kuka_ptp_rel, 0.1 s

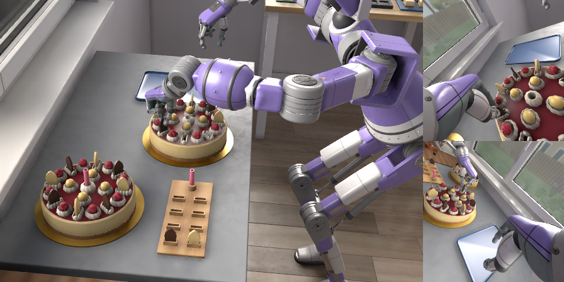R joints 138 65 -84 128 -100 74 -134, 477 -173 972, 0 0 -100, 94 34 0, 25, tips 15 19 125, 15 75 126, 6 43 74, -10 40 66. L joints 134 42 -100 77 110 -53 -21, 645 156 904, 0 0 -100, -64 77 0, 0, tips 15 -38 125, 17 -54 126, 6 -44 68, -10 -41 60. Torso joints 302. Base. Camera 678 1414 1756, -11 -80 -59, -99 10 4

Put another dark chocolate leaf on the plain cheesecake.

R: GRIP(24.6)
L: PTP_REL {A1 -0.07, A2 -0.01, A3 -0.01, A4 0.02, A5 -0.05, A6 0.07, A7 0.02}
